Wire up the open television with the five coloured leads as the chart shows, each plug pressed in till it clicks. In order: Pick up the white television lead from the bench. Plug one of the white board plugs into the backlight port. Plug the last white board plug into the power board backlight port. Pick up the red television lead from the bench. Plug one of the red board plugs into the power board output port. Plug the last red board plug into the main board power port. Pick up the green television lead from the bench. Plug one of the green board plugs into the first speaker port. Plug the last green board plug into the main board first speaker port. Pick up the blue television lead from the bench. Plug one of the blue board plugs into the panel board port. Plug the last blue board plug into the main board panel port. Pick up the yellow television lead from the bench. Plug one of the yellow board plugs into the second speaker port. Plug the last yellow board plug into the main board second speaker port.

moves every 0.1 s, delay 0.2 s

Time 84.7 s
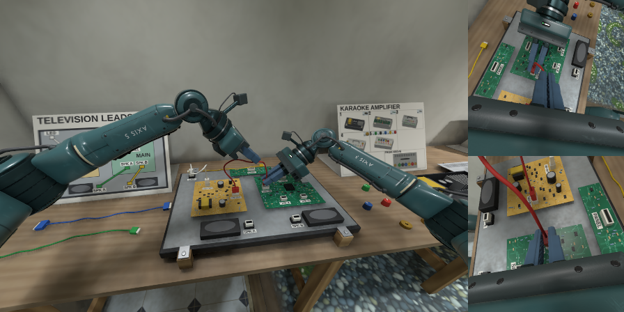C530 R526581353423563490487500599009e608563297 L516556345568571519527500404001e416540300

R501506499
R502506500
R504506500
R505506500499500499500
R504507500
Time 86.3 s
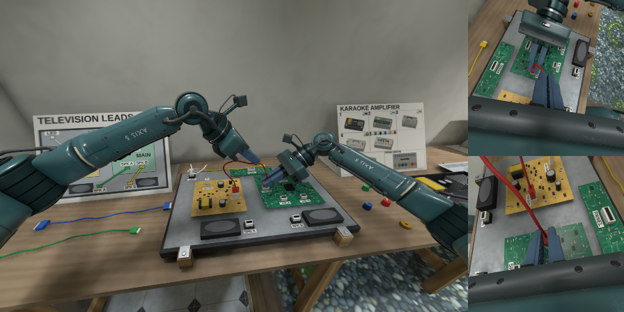C530 R526583353422561490487499599009e609564297 L516557345568571519527500404001e416541301

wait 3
L500501502
hold
L500501502
hold
hold
R500513500
R501514500
R500514500
R499515500
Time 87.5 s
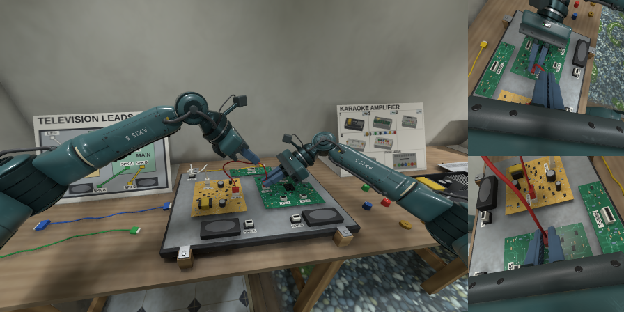C530 R526583353422561490487499599009e609564297 L516557346568571519527500404001e416541301

hold
R500515500
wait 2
R501509500
R501504501
R502501501
R504499501
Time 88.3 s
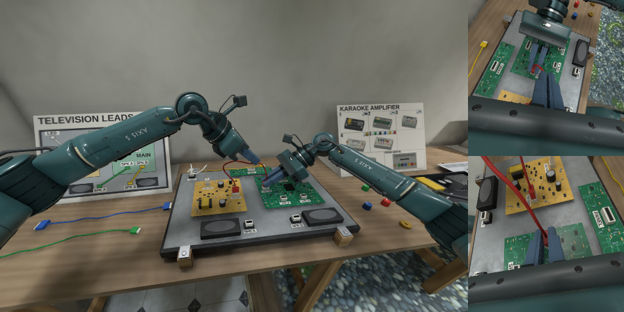C530 R526583353422561490487499599009e609564297 L516557346568571519527500404001e416541301

hold
R504498501
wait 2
R502500501
R500501501501500499512 L501500500500500500527
R500502500
R500501500500500500500 L500501500
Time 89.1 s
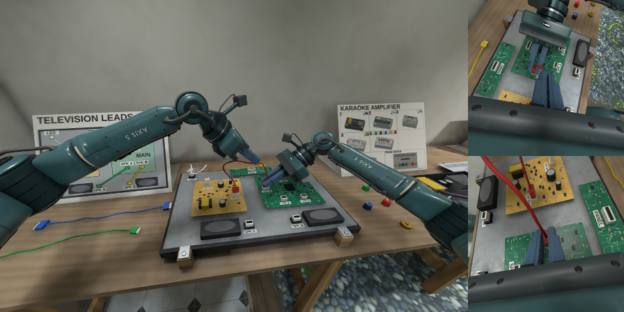C530 R526583353422562489487500599009e608564297 L516557346568571519527500404001e416541300

hold
hold
hold
hold
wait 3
L500500499
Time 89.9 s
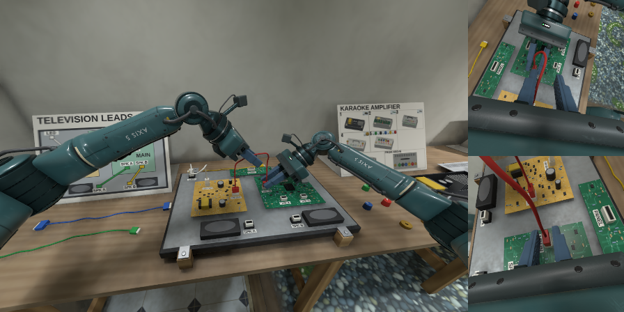C530 R526583353423563490487500599021e608564297 L516557346568571519527500404028e416541300

hold
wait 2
R515487502500500500512e507490497 L492482498
R530474504 L485465496
R531466504500502500500 L482461494
R523465503499503500500 L481468495
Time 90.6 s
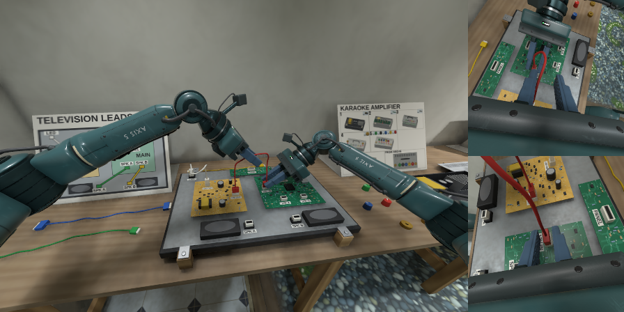C530 R528581353423562490487500599024e609562296 L514554345568571519527500404028e415539300

R512466502499505499500 L475479495
R502467500500509499500 L469490493500501500500
R494470499500512499500 L462502491500502500500
R490473498500514499500 L459512490
R487473498500516499500 L456517490500502501500
